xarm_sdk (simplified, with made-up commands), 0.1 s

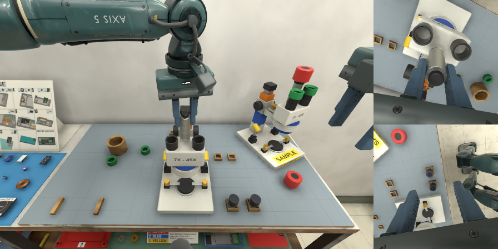R 324 -290 1155, 0 1 -100, -100 0 0, 50. L 440 -9 1100, 3 -1 -100, -15 99 -1, 26. Base. Head -2 38. Camera 116 -3 1334, 79 -3 -61, -3 -100 0
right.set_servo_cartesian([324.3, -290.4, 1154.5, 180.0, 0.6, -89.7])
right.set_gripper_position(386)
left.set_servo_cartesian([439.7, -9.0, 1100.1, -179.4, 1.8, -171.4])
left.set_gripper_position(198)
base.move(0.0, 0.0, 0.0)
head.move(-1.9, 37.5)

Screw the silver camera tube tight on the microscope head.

right.set_servo_cartesian([324.2, -290.4, 1154.5, 180.0, 0.6, -89.7])
left.set_servo_cartesian([439.6, -8.8, 1100.1, -180.4, 1.7, -198.4])
left.set_gripper_position(143)
